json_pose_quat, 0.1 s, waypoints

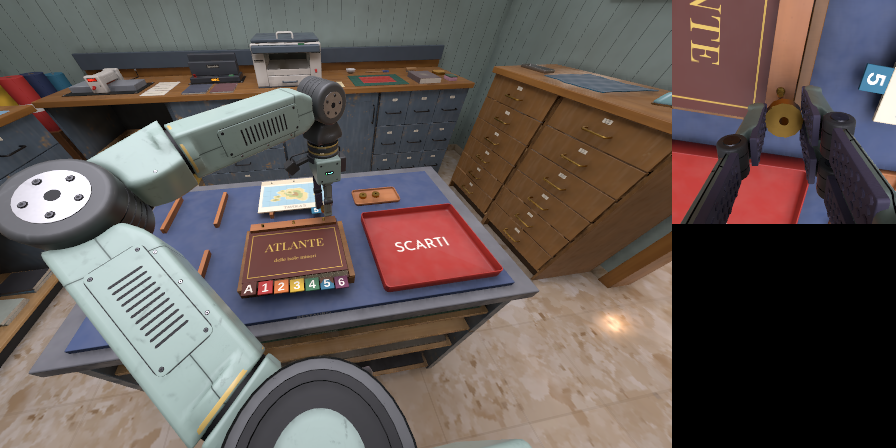R 675 -57 977, -1 0 -100, 99 16 -1, 24. Base. Camera 236 -13 1350, 70 -11 -71, -16 -99 0
{"arm": {"position": [0.675, -0.057, 0.977], "rotation": [0.002, -0.647, -0.762, 0.004], "gripper": 0.024}, "base": [0.000, 0.000, 0.000]}

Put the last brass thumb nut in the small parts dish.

{"arm": {"position": [0.726, -0.132, 0.984], "rotation": [0.003, -0.886, -0.463, 0.004], "gripper": 0.015}, "base": [0.001, 0.000, -0.001]}
